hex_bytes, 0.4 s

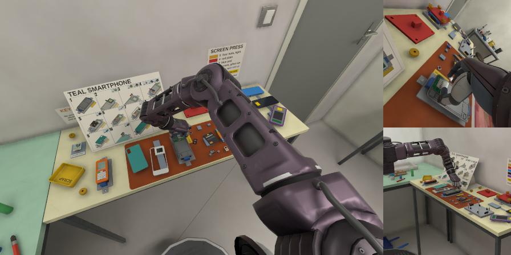R -48 542 432, 1 100 0, 94 -1 35, 16, tips 14 19 90, 14 60 91, 5 36 62, -8 34 56, -18 33 50. Base. Head -20 49. Camera 580, 0 75 66, 100 0 0

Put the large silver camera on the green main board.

8439147B88087F84C9E248008008007FC7DE800800800800800800800800800800800800800800800
